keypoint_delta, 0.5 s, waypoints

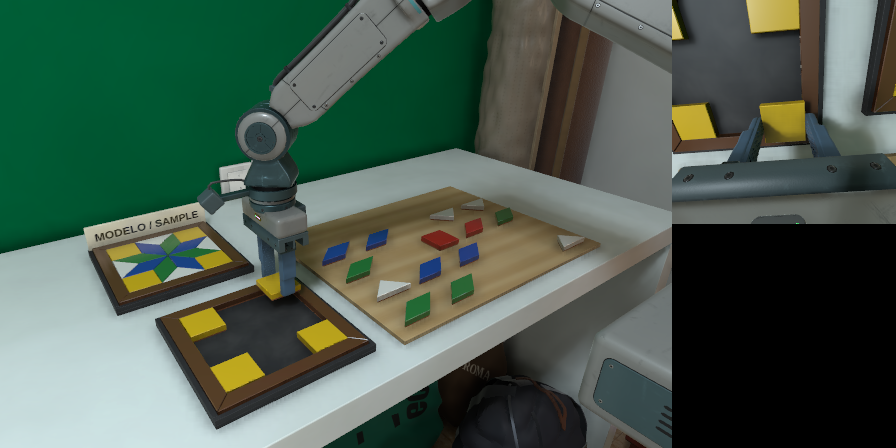R -88 373 611, 0 100 1, -57 0 82, 49. Base. Camera 418, 0 42 91, 100 0 0

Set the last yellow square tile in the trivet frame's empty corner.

R500510501497499501502500494 B500500500
